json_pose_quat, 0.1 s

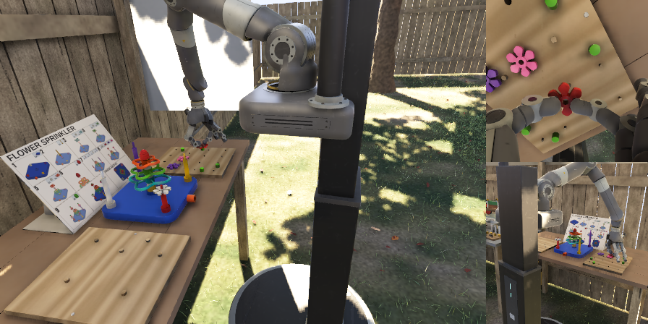R 510 -267 64, 1 0 -100, -48 -88 0, 12, tips 0 -21 158, 30 105 172, 0 15 160, -30 106 170. Base. Camera -104 833 559, 32 -84 -43, -94 -33 -5
{"arm": {"position": [0.510, -0.267, 0.064], "rotation": [0.001, -0.969, 0.248, -0.004], "gripper": 0.012, "thumb": [0.000, -0.021, 0.158], "index": [0.030, 0.105, 0.172], "middle": [0.000, 0.015, 0.160], "ring": [-0.030, 0.106, 0.170]}, "base": [0.000, 0.000, 0.000]}

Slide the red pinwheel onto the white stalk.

{"arm": {"position": [0.518, -0.233, 0.114], "rotation": [0.000, -0.977, 0.214, 0.002], "gripper": 0.000, "thumb": [0.000, -0.016, 0.156], "index": [0.030, 0.100, 0.175], "middle": [0.000, 0.008, 0.156], "ring": [-0.030, 0.098, 0.175]}}
